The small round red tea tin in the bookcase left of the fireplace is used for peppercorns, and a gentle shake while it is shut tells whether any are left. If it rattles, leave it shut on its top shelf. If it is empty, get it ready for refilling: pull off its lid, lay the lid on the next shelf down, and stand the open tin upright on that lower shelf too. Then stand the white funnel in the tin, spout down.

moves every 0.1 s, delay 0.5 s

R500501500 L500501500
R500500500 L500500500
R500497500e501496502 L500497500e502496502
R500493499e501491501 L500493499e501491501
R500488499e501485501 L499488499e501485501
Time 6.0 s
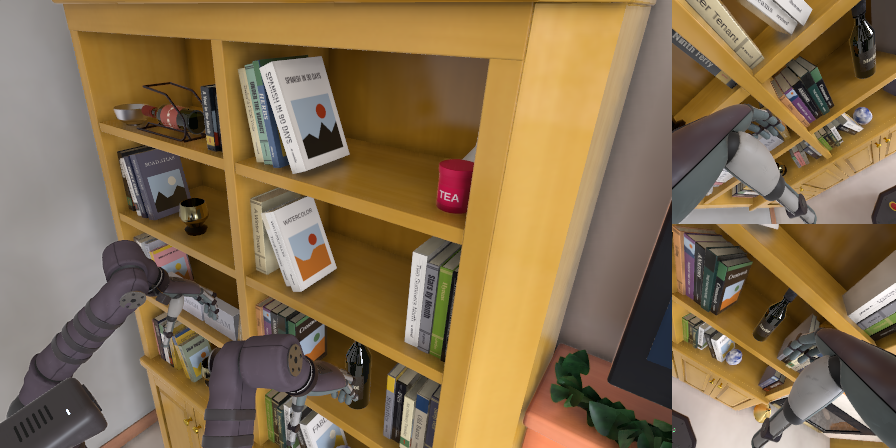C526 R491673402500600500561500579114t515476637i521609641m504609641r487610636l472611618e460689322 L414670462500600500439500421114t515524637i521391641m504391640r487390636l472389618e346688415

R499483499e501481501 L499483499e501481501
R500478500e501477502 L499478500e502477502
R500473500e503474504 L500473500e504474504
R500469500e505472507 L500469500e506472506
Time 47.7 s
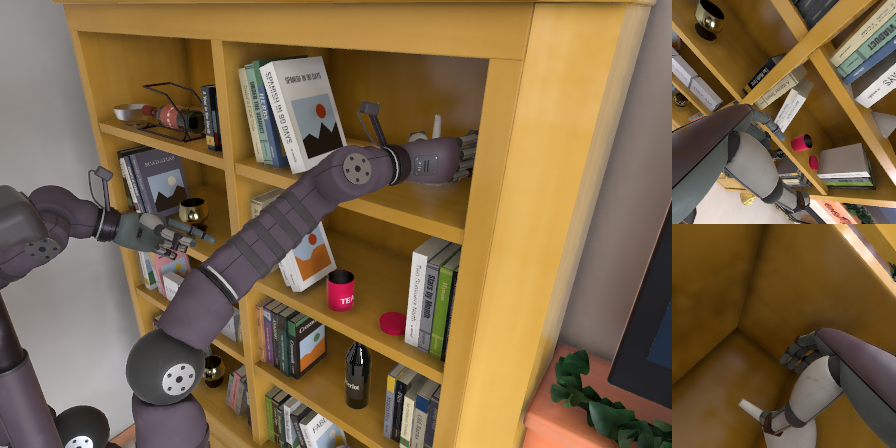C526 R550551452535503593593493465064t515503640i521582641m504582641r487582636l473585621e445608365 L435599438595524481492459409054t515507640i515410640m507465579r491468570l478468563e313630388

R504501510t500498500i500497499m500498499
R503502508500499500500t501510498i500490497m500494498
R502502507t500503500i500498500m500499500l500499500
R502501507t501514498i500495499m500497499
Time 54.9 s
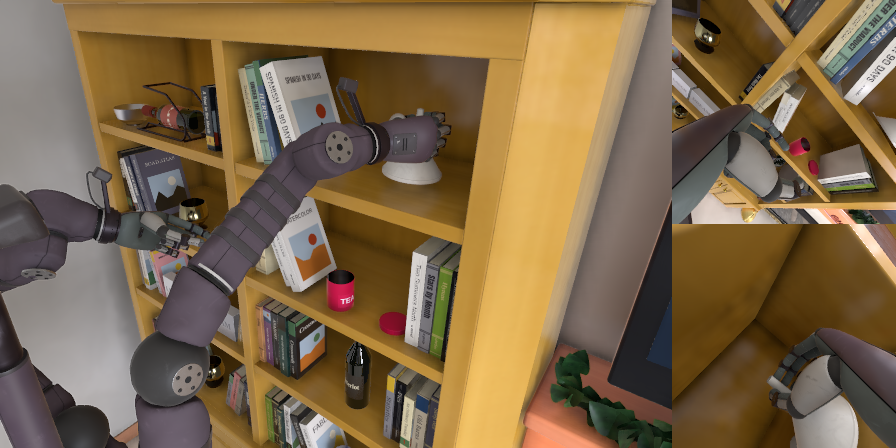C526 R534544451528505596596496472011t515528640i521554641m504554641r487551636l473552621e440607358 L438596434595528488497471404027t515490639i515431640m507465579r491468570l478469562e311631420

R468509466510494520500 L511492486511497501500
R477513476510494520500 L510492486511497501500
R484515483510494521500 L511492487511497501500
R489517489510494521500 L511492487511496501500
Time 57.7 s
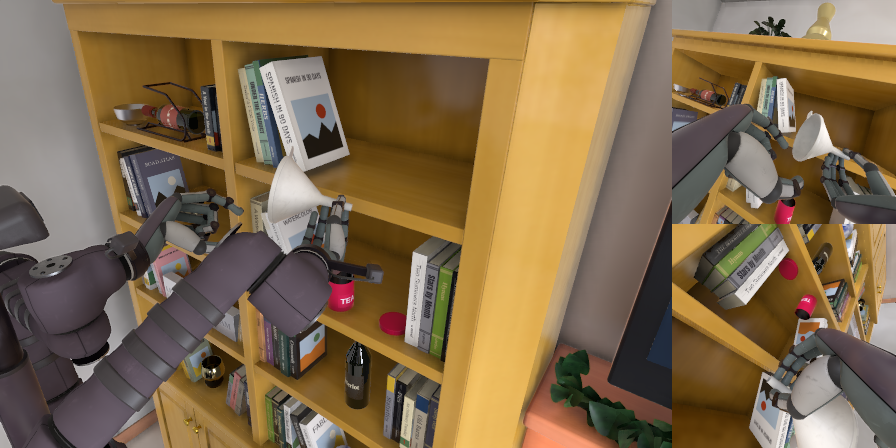C526 R501576419520452585493586550011t515528639i521554641m504554641r488552636l473552621e424618310 L462576406586528544522557421027t515488640i515428640m507465580r491468570l478469563e352609419

R497514501507496513500 L504497495505499501500
R498509501505498508500
R498505502502499504500
hold
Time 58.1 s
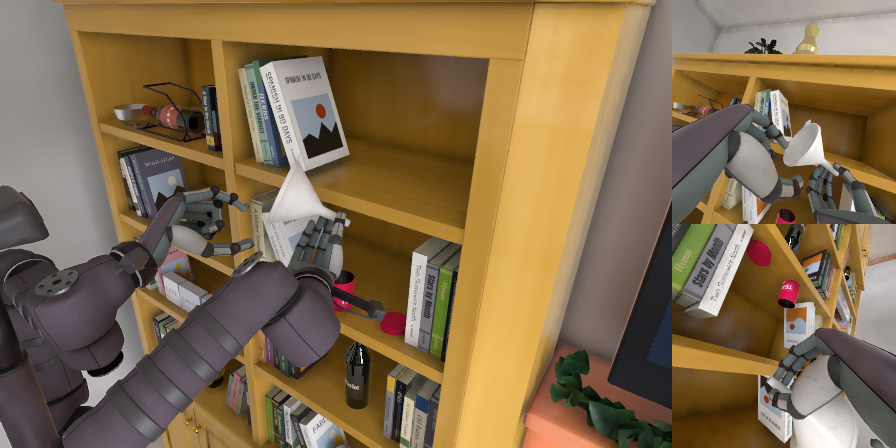C526 R501581419525448581473577558011t515528639i521554641m504554641r488552636l473552621e425620305 L465573403584525549523565427027t515488640i515428640m507465580r491468570l478469563e359608418

hold
hold
hold
hold
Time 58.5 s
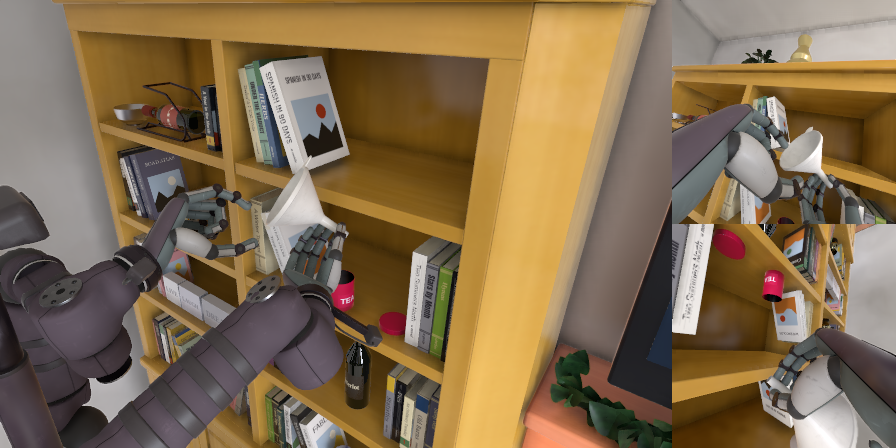C526 R500585418530445578460567562011t515528639i521554641m504554641r488552636l473552621e426621302 L466572401583523551523569431027t515488640i515428640m507465580r491468570l478469563e362608418

hold
R500501502 L498501502
hold
R500501502
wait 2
L503502504501500500500t500495500i500504500
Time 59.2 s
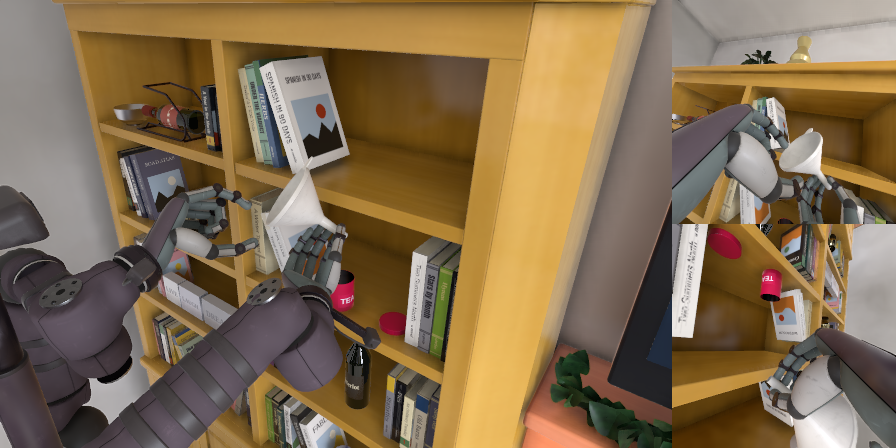C526 R500585419530446578460567562011t515528639i521554641m504554641r488552636l473552621e426621302 L466572401583523551523569431027t515488640i515428640m507465580r491468570l478469563e361608418

L507504507503501501500
L512506511504502501500t500495500i500504500
L516507513504502502500t500496500i500504500
L519507514503502501500i500504500
L520507514502501501500t500496500i500504500
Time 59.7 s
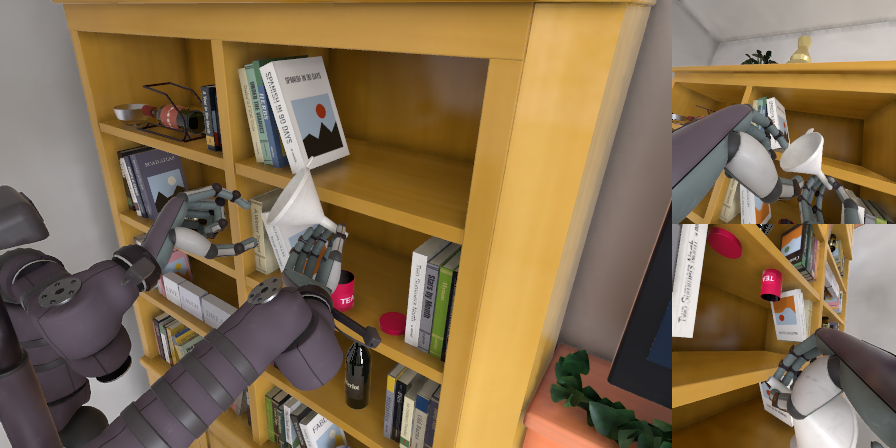C526 R500585419530446578460567562011t515528639i521554641m504554641r488552636l473552621e427621303 L466572402583523551523569431025t515487640i515429640m507465580r491468570l478469563e361608418

R500501501 L518506512t500496500i500504500
L515505509t500496500i500504500
L509503506t500496500i500504500
Lt500496500i500504500
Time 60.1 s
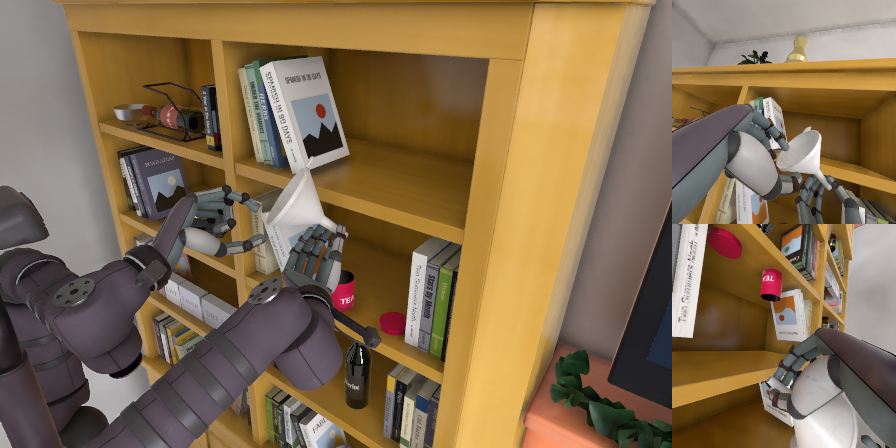C526 R500585419530446578460567562011t515528639i521554641m504554641r488552636l473552621e427621303 L471574405583522550521572434017t515482640i515434640m507465580r491468570l478469563e360608419

Lt500496500i500504500
Lt500496500i500504500
Lt499496500i499504500
Lt499495500i499504500
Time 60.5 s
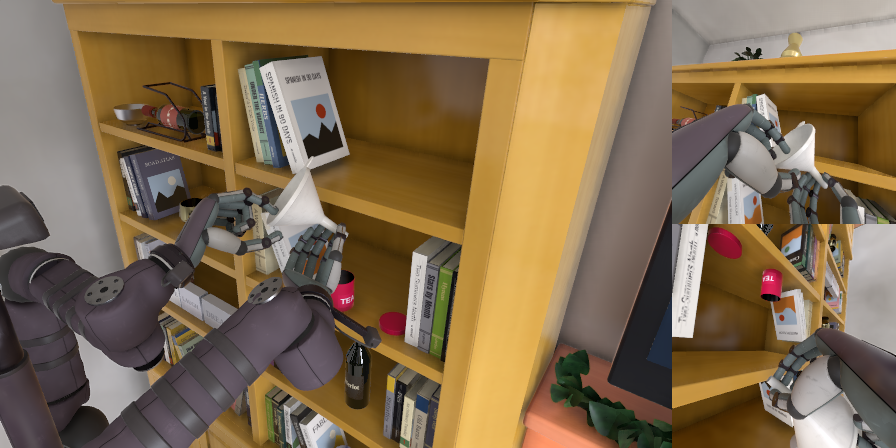C526 R500585419530446578460567562011t515528639i521554641m504554641r488552636l473552621e427621303 L476575408584522550520573434010t516477640i515439640m507465580r491468570l478469563e362608420

Lt500495500i500504500
Lt500495500i500505500
Lt500495500i500505500
Lt500495500i500505500
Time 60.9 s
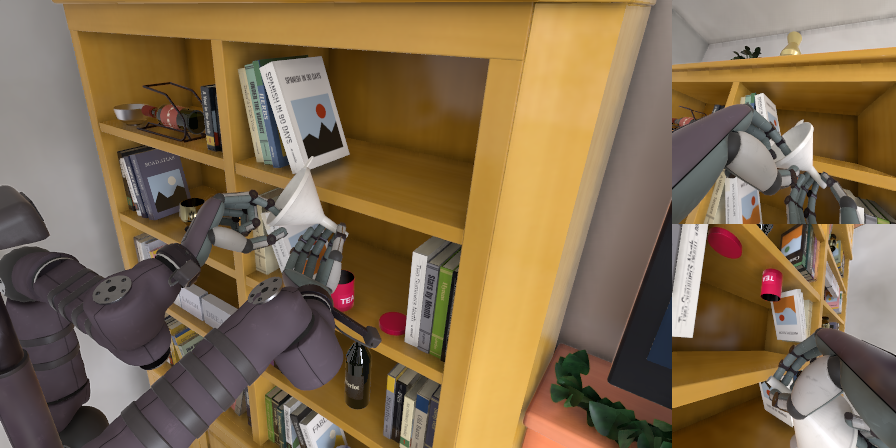C526 R500585419530446578460567562011t515528639i521554641m504554641r488552636l473552621e427621303 L476575409584522550520573434003t516472640i515444640m507465580r491468570l478469563e363608420

Lt500498499i501503499
Rt500512497m501496497r500498499 Lt501490496i502510495m500500498r500499498l500499498
Lt501483493i503517491m500500496r500500496l500500497
Lt502479492i503519490r500500496l500500497
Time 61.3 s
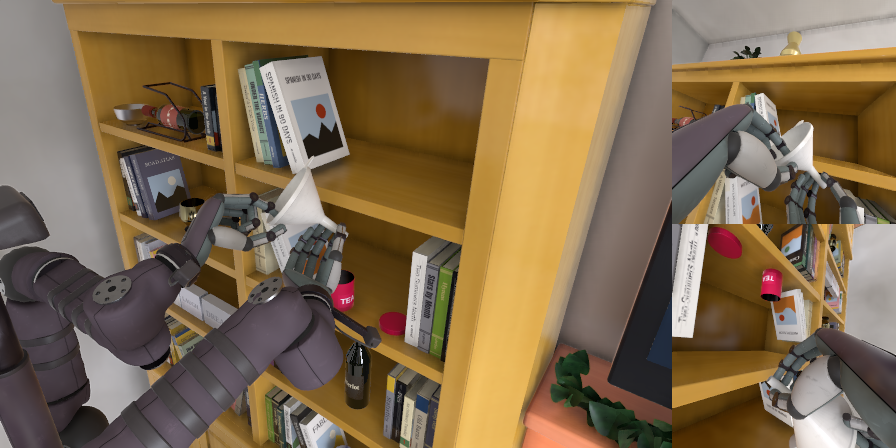C526 R500585419530446578460567562011t515528639i521554641m504554641r488552636l473552621e427621303 L476575409584522550520573434000t515466640i515449641m507465580r491468570l478469563e363608420

Lt502480493m500500496r500500496l500499497
Rt500507499i500497499m500498500r500499500 Lm500500496r500499496l500499497
Rt500501500i500499500m500499500r500499500 Lm500500496l500499497
Rt500498500i500502500m500502500r500502500l500502500 Lm500500496r500499497l500499497
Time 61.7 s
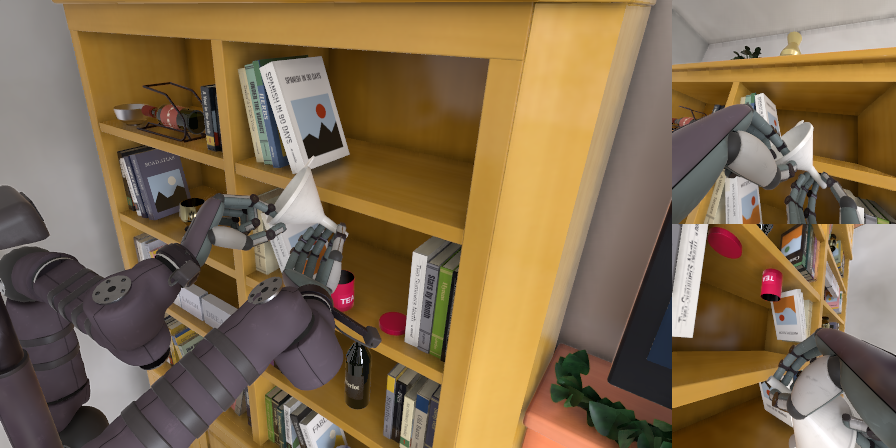C526 R500585419530446578460567562011t515528639i521554641m504554640r488552636l473552621e427621303 L477575409584522550520573434000t515464639i515452640m507465578r491468568l478468561e363608420

Rt500497500i500504500m500504500r500504500l500505500 Lm500500496r500499497l500499497
Rt500492500i500511500m500510500r500508499l500514500
Rm500509500r500511499l500511500 Lm499499497r500499498l500499497
Rt500496500r500510500l500509500
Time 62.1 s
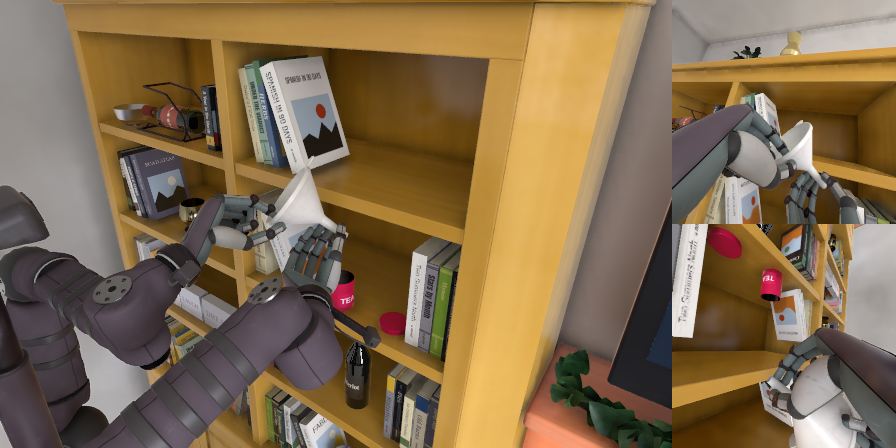C526 R500585419530446578460567562013t515526640i521554641m504554640r487552636l473552621e427621303 L477575409584522550520573434000t515464639i515452640m507465573r491467562l478467557e363608420

Rl500505500 Lm500499498r499498498l500499498
hold
hold
R500503499
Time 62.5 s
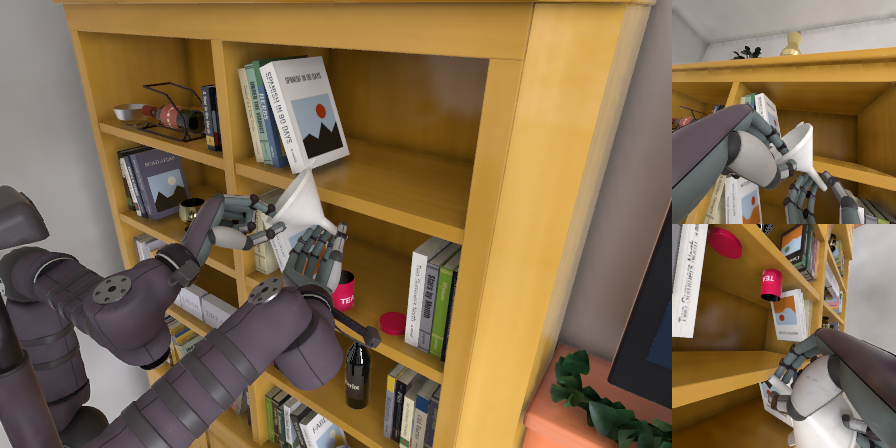C526 R500585419530446578460567562030t515519640i521564641m504563640r487560635l473564621e427621303 L476575409584522550520573434000t515464639i515452640m507464568r491466559l478466554e363608420

R500507495
R503512488 L499504502501500501500
R508518479 L498508505503500504500
R516518469 L497515509506500508500
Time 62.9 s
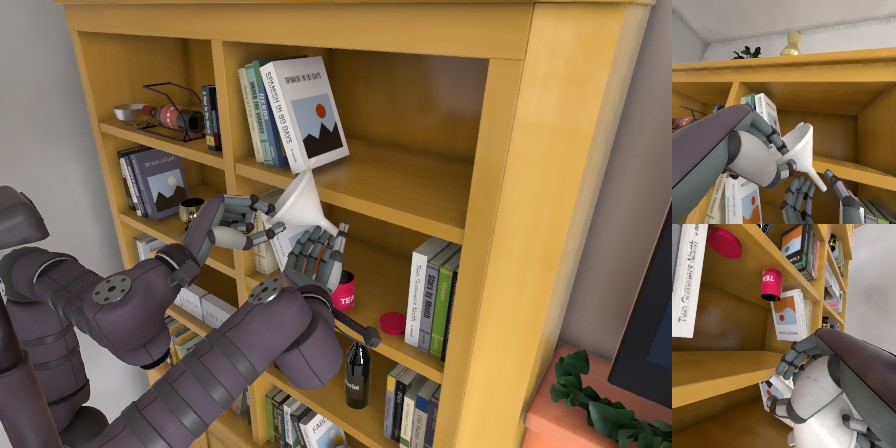C526 R500585419530446578460567562032t515518640i521566641m504565640r487566636l473569621e427621303 L476575409584522550520573434000t515464639i515452640m507463566r490464557l478465552e363608420

R525513460 L496523514508500513500
R532506454 L496529517510499516500
R536501453 L495532519511499519500
R534499457 L495534520512499520500
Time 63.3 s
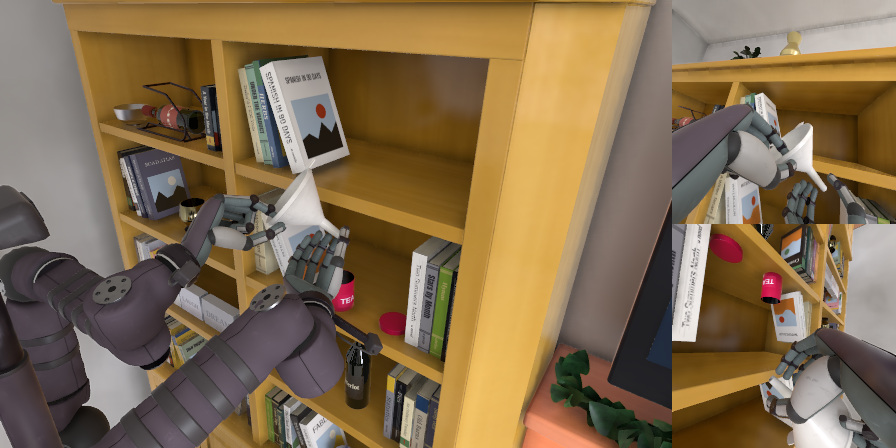C526 R502589414530446578460567562032t515518640i521566641m504565640r487566636l473569621e426622301 L476577410583523551518574436000t515464639i515452640m507463566r490464557l478465552e362608420

R529499465 L495535521512499520500
R520499475 L495535522512499520500
R511500486 L497534523512499520500
L502533528511499521500
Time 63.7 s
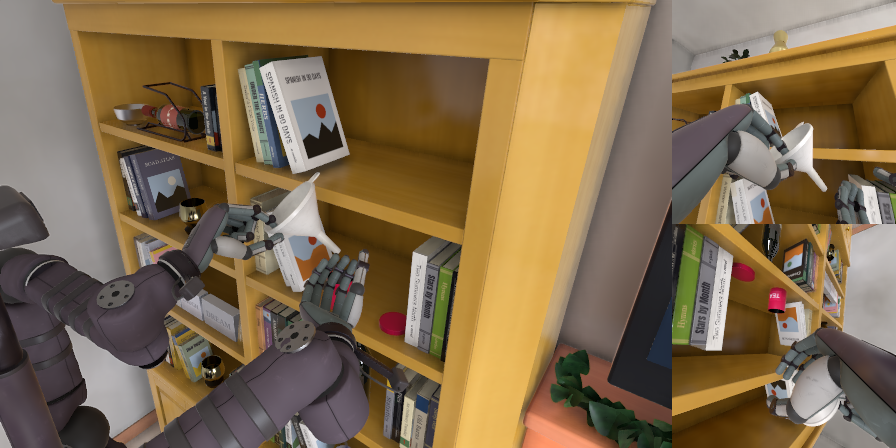C526 R511591401530446578460567562032t515518640i521566641m504565640r487566636l473569621e428624297 L475585414578531554506582443000t515464639i515452640m507463566r490464557l478465552e354609420

L511531535509499521500
L522525542505499519500
L532515546500500515500
L537506545496500511500
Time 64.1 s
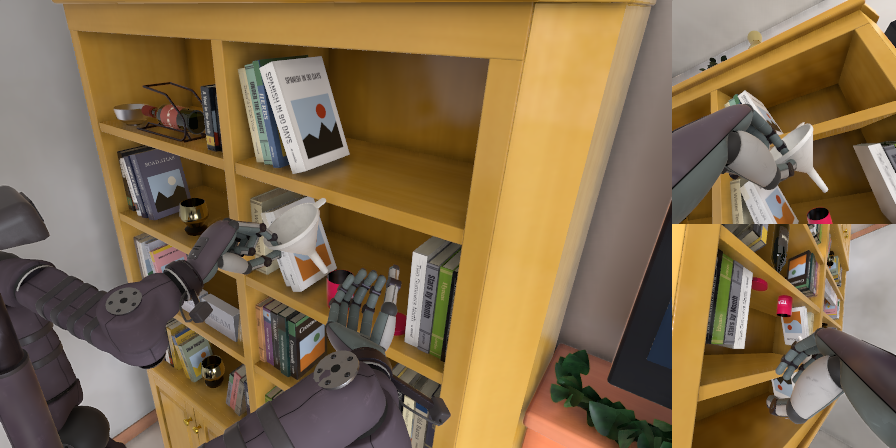C526 R519590391530446579459567562032t515518640i521566641m504565640r487566636l473569621e431623297 L473598422568542560484589457000t515464639i515452640m507463566r490464557l478465552e346611419

L533501538495500507500
L525499527496500504500
L513500516
hold
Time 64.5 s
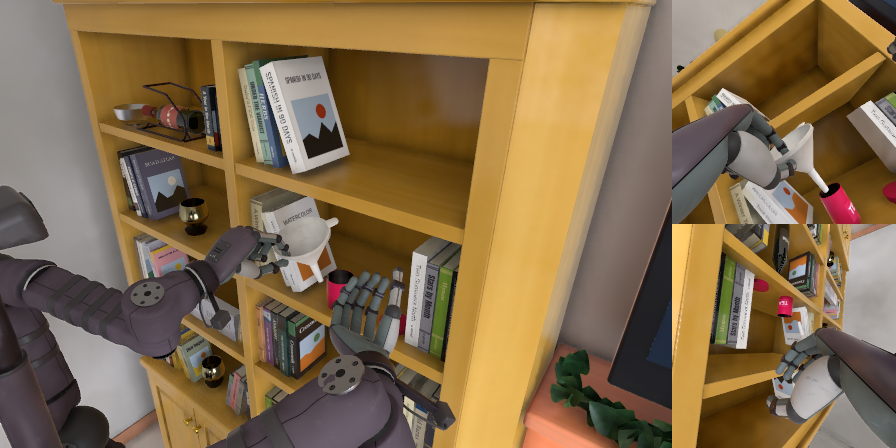C526 R520590391530446578460567562032t515518640i521566641m504565640r487566636l473569621e431623297 L480606436557552563466585461000t515464639i515452640m507463566r490464557l478465552e347611420

hold
hold
hold
L502505503499500501500
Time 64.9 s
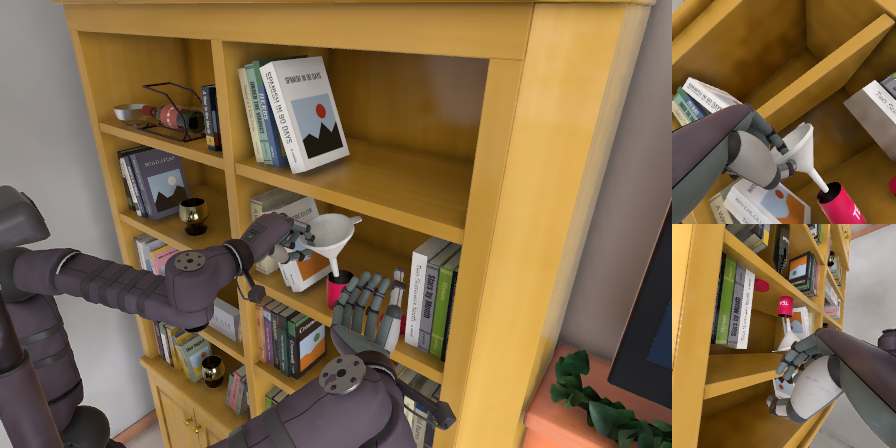C526 R520591391530446578460567562032t515518640i521566641m504565640r487566636l473569621e431623297 L487606445554558561461582457000t515464639i515452640m507463566r490464557l478465552e355610423

L505510505498500503500
L508517509496499505500
L510523511495498507500
L510529512494498507500
L509531510493499507500
L506528508494500506500
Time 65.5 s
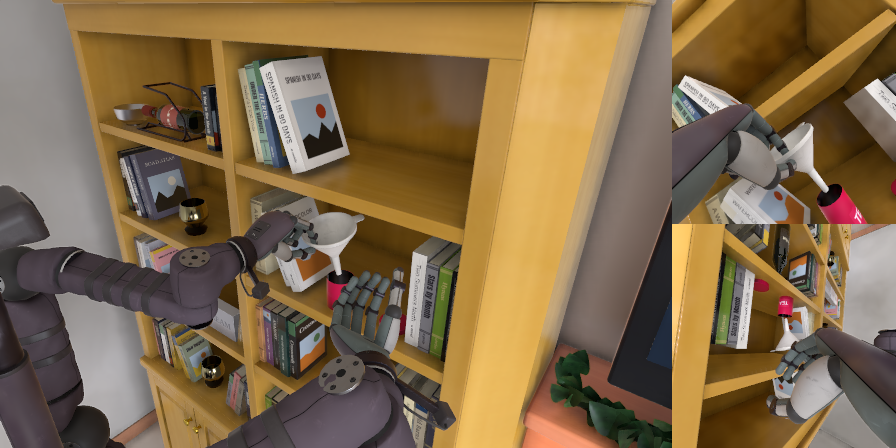C526 R520590391530446578460567562032t515518640i521566641m504565640r487566636l473569621e431623297 L488606445554558560461581456000t515464639i515452640m507463566r490464557l478465552e356609423

L504523506495500505500
L502518504496500504500
L501514503497500503500
L500509502
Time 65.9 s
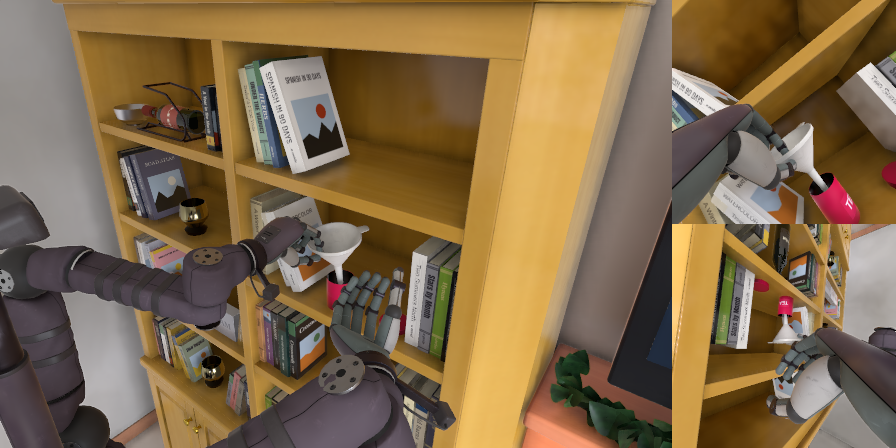C526 R520590391530446578460567562032t515518640i521566641m504565640r487566636l473569621e431623297 L491614448549566558456575451000t515464639i515452640m507463566r490464557l478465552e360609424

L500505501
hold
hold
hold
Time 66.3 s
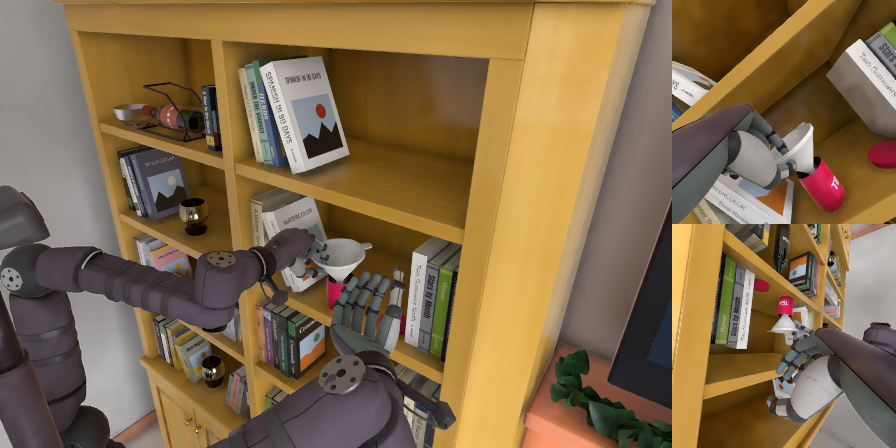C526 R520590391530446578460567562032t515518640i521566641m504565640r487566636l473569621e431623297 L492622450544572553452569446000t515464639i515452640m507463566r490464557l478465552e361609425

hold
Lt502485495i503514493m500499499
Lt501495498i501505498m500500499
Lt500501500i500499500m500501500
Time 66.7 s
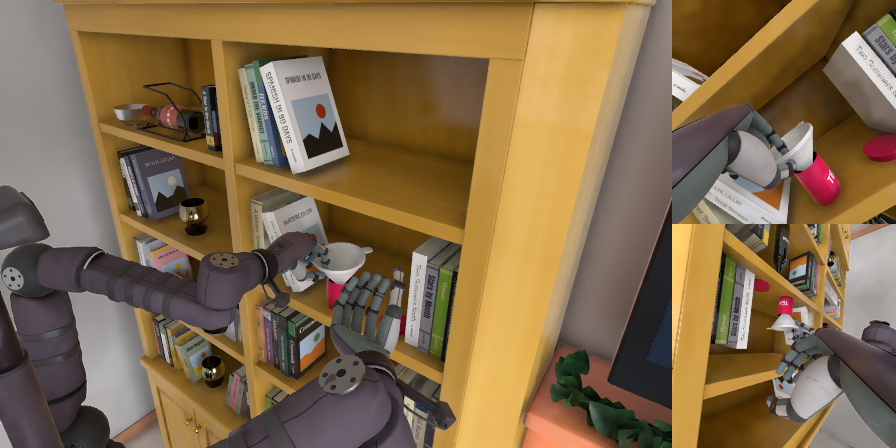C526 R520590391530446578460567562032t515518640i521566641m504565640r487566636l473569621e431623297 L493623450544573553451569446000t515464639i515452640m507463566r490464557l478465552e361609425

Lt499503500i499497500m500501501
Lt500505500i500495500
Lt500516500i500485500m500500502r500502505l500502505
Lt500513500i500488500m500502508r501502506
Li500493500m499502509r501502506l500502506
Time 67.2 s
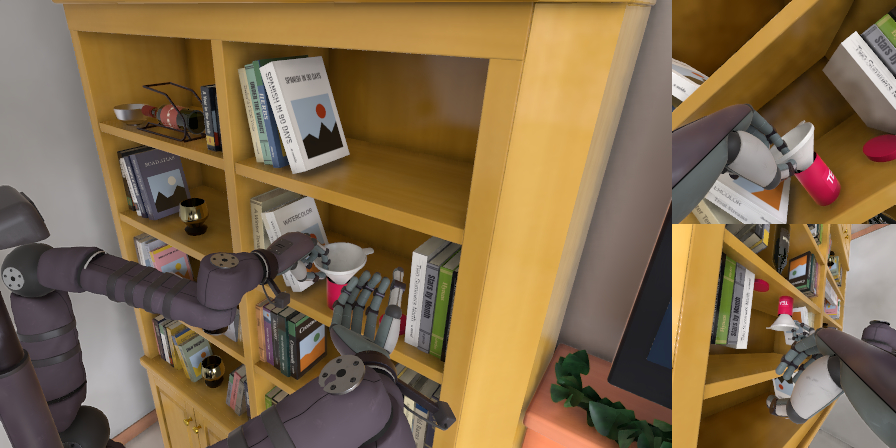C526 R520590391530446578460567562032t515518640i521566641m504565640r487566636l473569621e431623297 L493623450544573553451569446000t516465639i516451640m507463566r490464557l478465552e362609425

Lm499500508r500501507l500501506
Lm500499506r500502506l500501505
Lr500501504
L496497498m500500502
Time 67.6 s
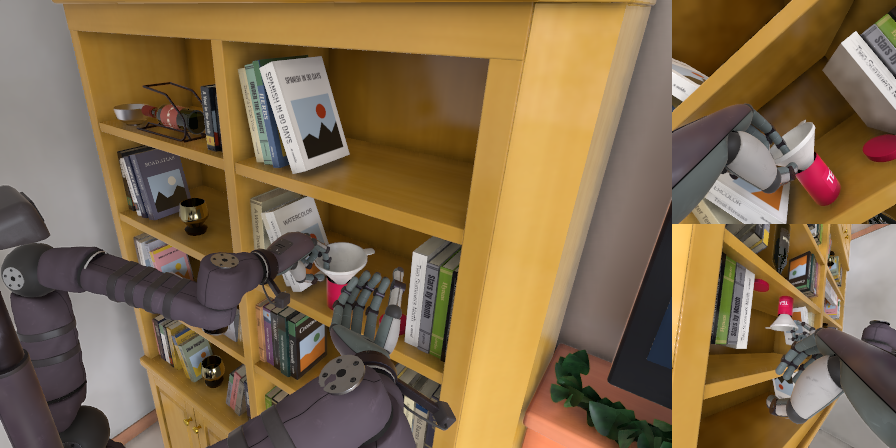C526 R520590391530446578460567562032t515518640i521566641m504565640r487566636l473569621e431623297 L493623450544573553451569446009t515476639i515439640m507464568r490465560l478466555e362609425

L493493494r500500501
L489486489
L484482483
L474482474
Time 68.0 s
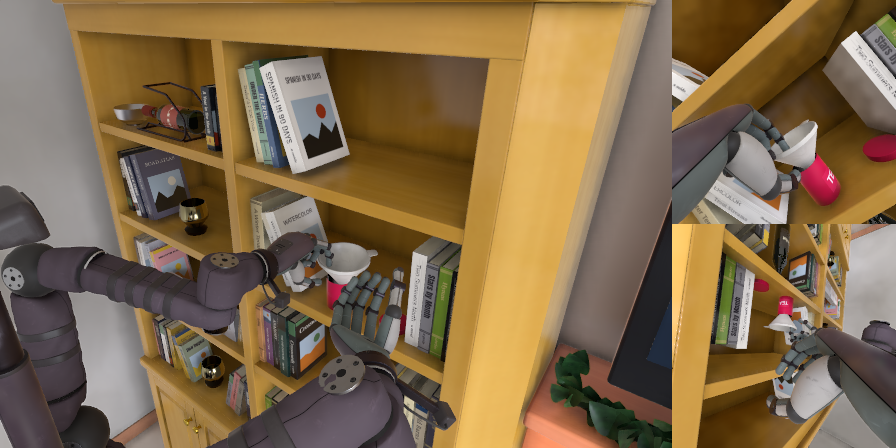C526 R520590391530446578460567562032t515518640i521566641m504565640r487566636l473569621e431623297 L493623450544573553451569446015t515480639i515436640m507465579r491468569l478468562e362609425

L465485464
L457491456
L455496455
L460499460
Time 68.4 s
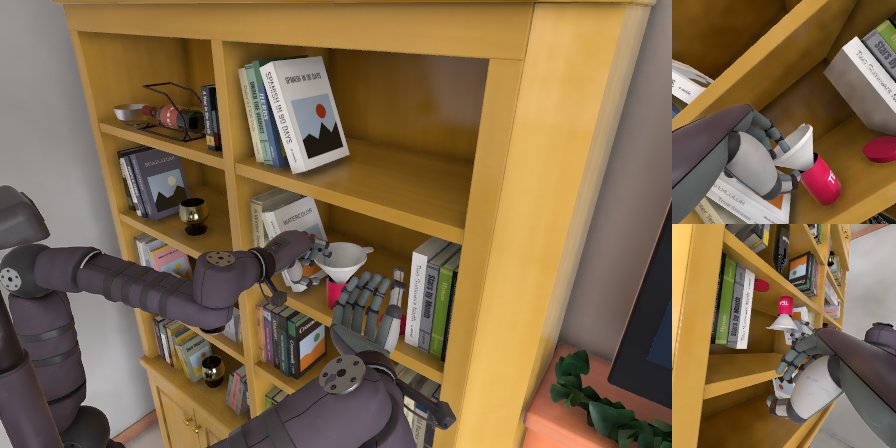C526 R520590391530446578460567562032t515518640i521566641m504565640r487566636l473569621e431623297 L491620448544573553451569446015t515480639i515436640m507465580r491468570l478468562e359609424

L468501469
L480502482
hold
L497501498
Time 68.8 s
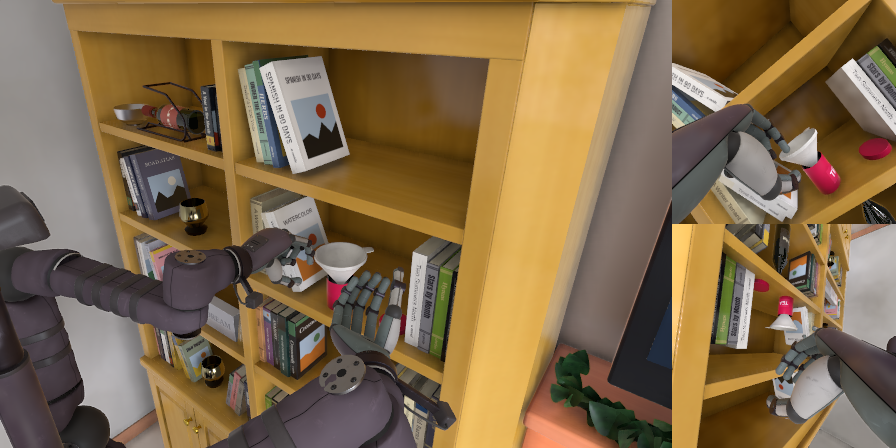C526 R520590391530446578460567562032t515518640i521566641m504565640r487566636l473569621e431623297 L478615434545572553452569446015t515480639i515436640m507465580r491468570l478468562e351610421

hold
hold
hold
hold
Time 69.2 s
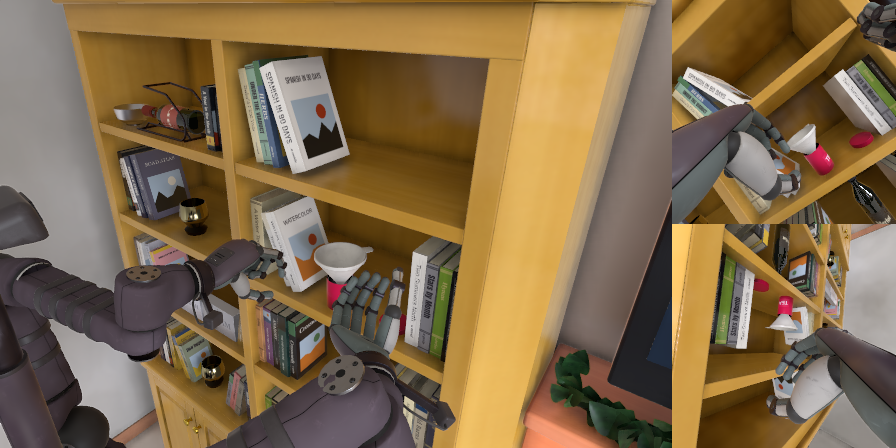C526 R519590391530446578460567562032t515518640i521566641m504565640r487566636l473569621e431623297 L470615425544572553452569446015t515480639i515436640m507465580r491468570l478468562e345611419

hold
hold
hold
hold
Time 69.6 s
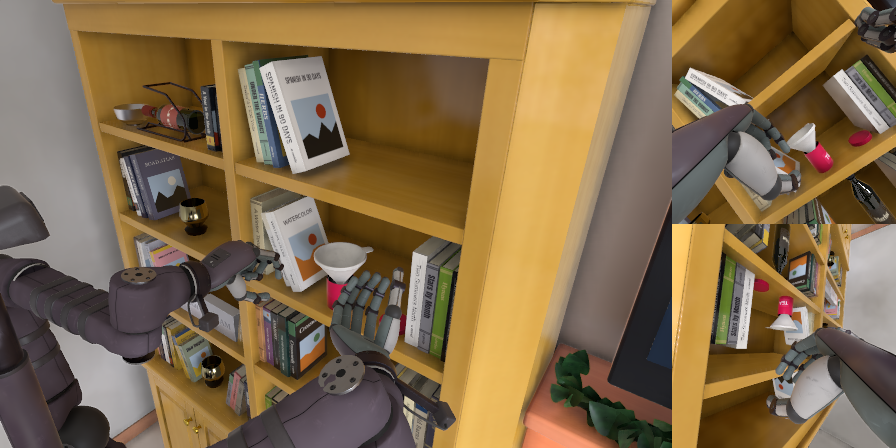C526 R520590391530446578460567562032t515518640i521566641m504565640r487566636l473569621e431623297 L470615425544573553451569446015t515480639i515436640m507465580r491468570l478468562e346611419

hold
hold
hold
hold
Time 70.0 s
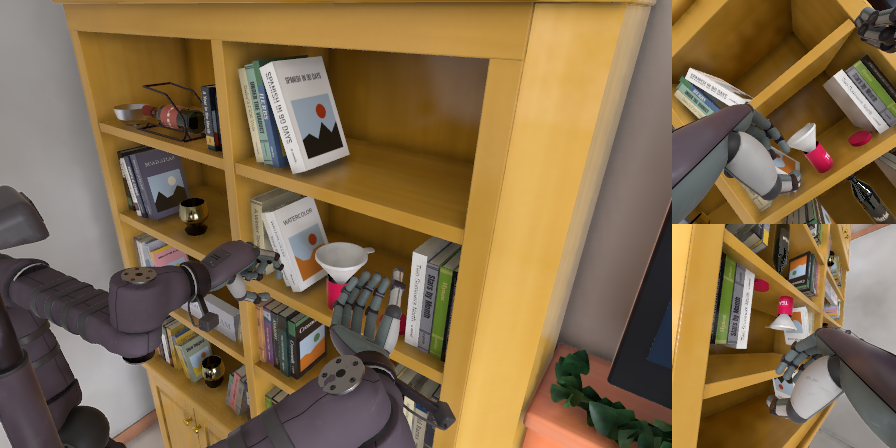C526 R520590391530446578460567562032t515518640i521566641m504565640r487566636l473569621e431623297 L470615425544573553451569446015t515480639i515436640m507465580r491468570l478468562e346611419

hold
hold
hold
hold
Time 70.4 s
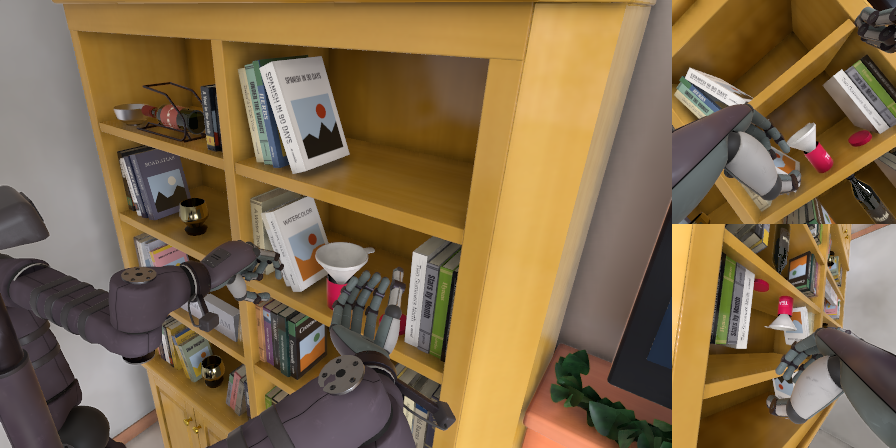C526 R520590391530446578460567562032t515518640i521566641m504565640r487566636l473569621e431623297 L470615425544573553451569446015t515480639i515436640m507465580r491468570l478468562e346611419

hold
hold
hold
hold
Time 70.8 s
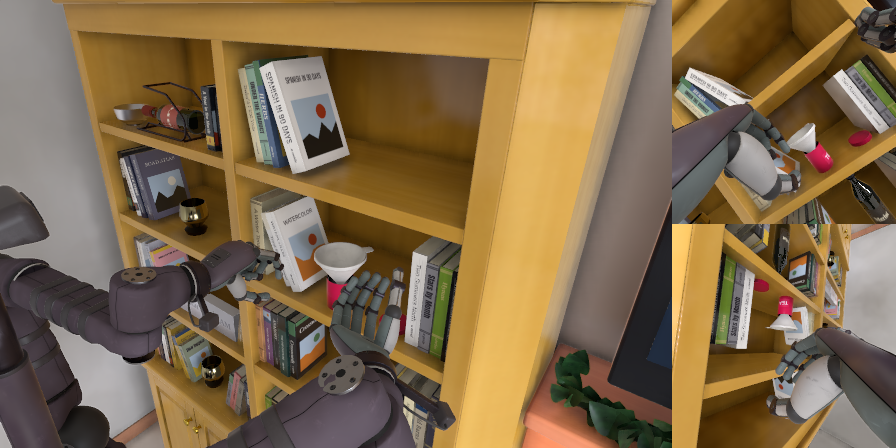C526 R520590391530446578460567562032t515518640i521566641m504565640r487566636l473569621e431623297 L470615425544573553451569446015t515480639i515436640m507465580r491468570l478468562e346611419

hold
hold
hold
hold
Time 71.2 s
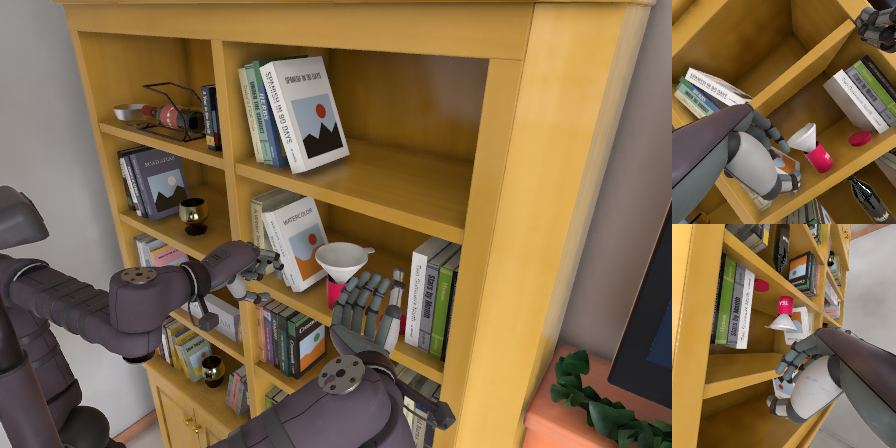C526 R520590391530446578460567562032t515518640i521566641m504565640r487566636l473569621e431623297 L470615425544573553451569446015t515480639i515436640m507465580r491468570l478468562e346611419

hold
hold
hold
hold
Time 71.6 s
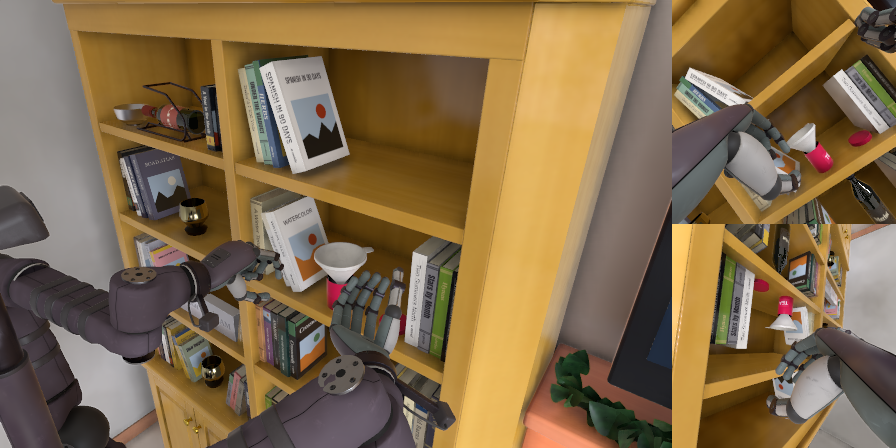C526 R520590391530446578460567562032t515518640i521566641m504565640r487566636l473569621e431623297 L470615425544573553451569446015t515480639i515436640m507465580r491468570l478468562e346611419

hold
hold
hold
hold
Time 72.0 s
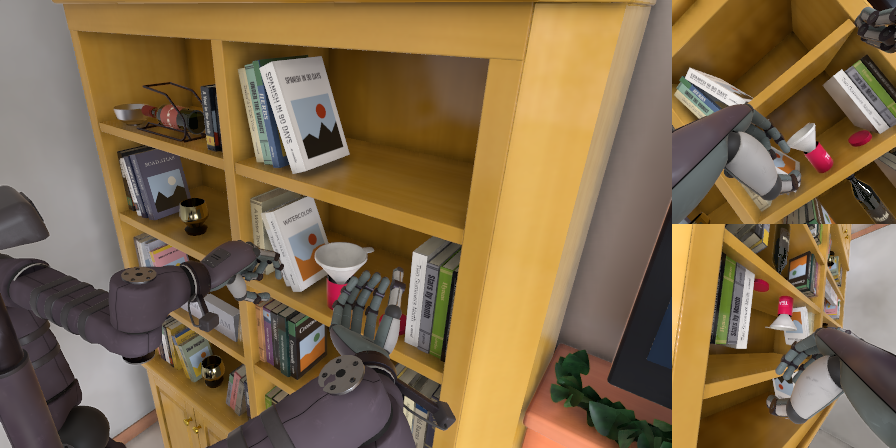C526 R520590391530446578460567562032t515518640i521566641m504565640r487566636l473569621e431623297 L470615425544573553451569446015t515480639i515436640m507465580r491468570l478468562e346611419

hold
hold
hold
hold
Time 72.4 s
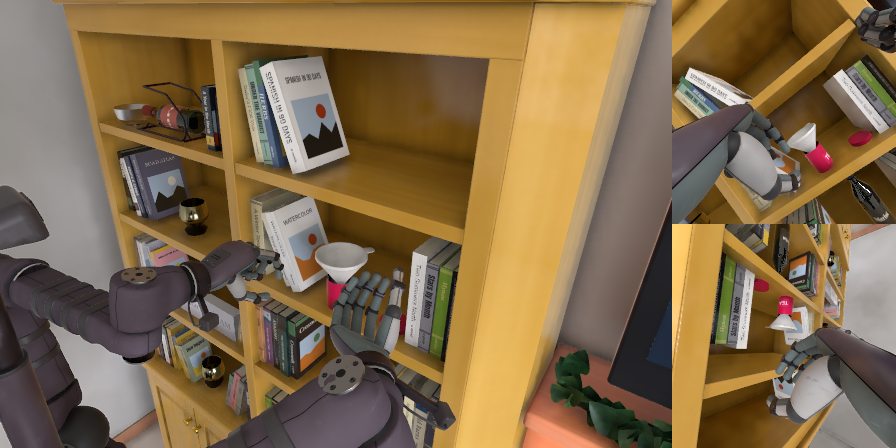C526 R520590391530446578460567562032t515518640i521566641m504565640r487566636l473569621e431623297 L470615425544573553451569446015t515480639i515436640m507465580r491468570l478468562e346611419

hold
hold
hold
hold
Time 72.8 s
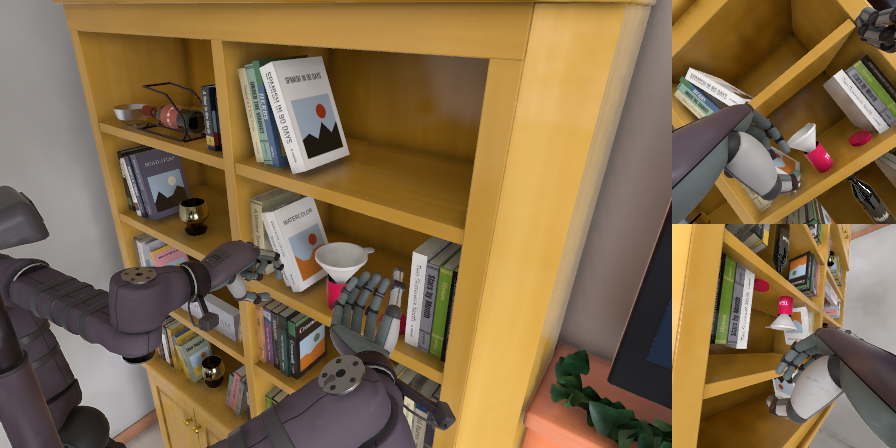C526 R520590391530446578460567562032t515518640i521566641m504565640r487566636l473569621e431623297 L470615425544573553451569446015t515480639i515436640m507465580r491468570l478468562e346611419

hold
hold
hold
hold
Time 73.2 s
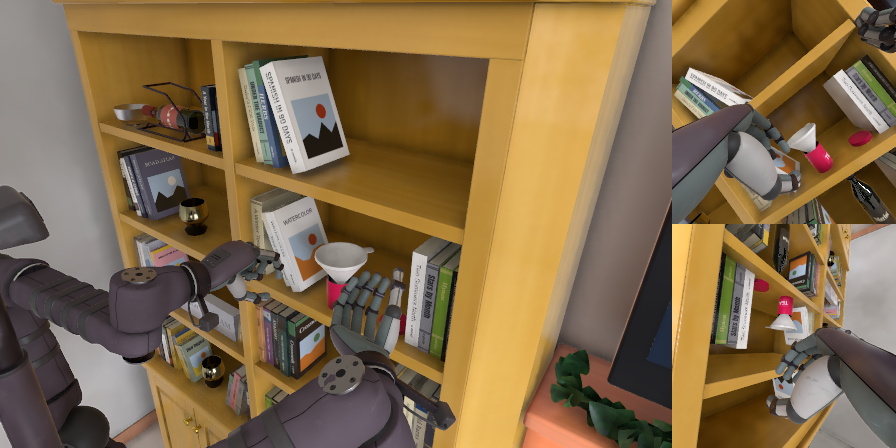C526 R520590391530446578460567562032t515518640i521566641m504565640r487566636l473569621e431623297 L470615425544573553451569446015t515480639i515436640m507465580r491468570l478468562e346611419

hold
hold
hold
hold
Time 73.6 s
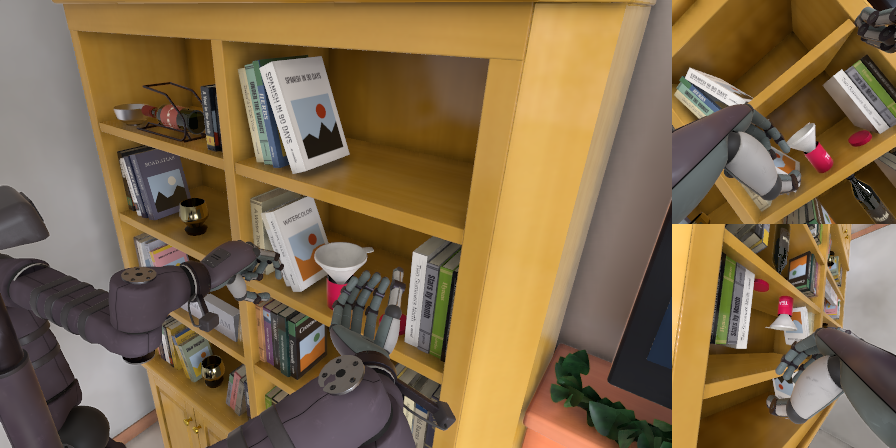C526 R520590391530446578460567562032t515518640i521566641m504565640r487566636l473569621e431623297 L470615425544573553451569446015t515480639i515436640m507465580r491468570l478468562e346611419

hold
hold
hold
hold
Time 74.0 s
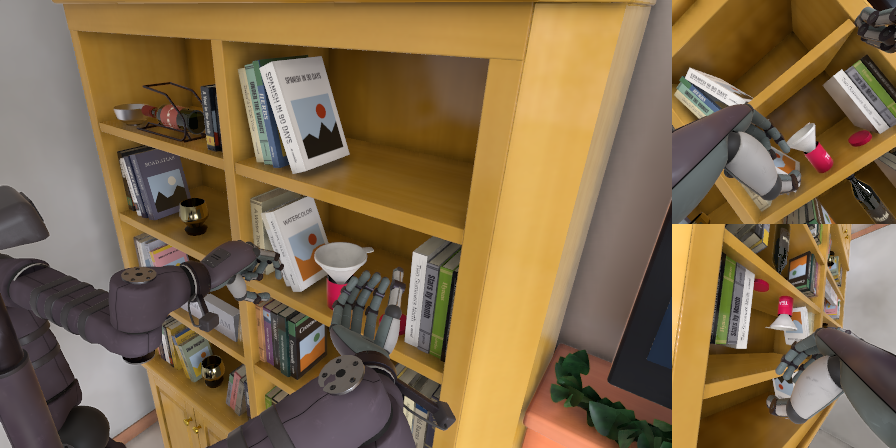C526 R520590391530446578460567562032t515518640i521566641m504565640r487566636l473569621e431623297 L470615425544573553451569446015t515480639i515436640m507465580r491468570l478468562e346611419

done
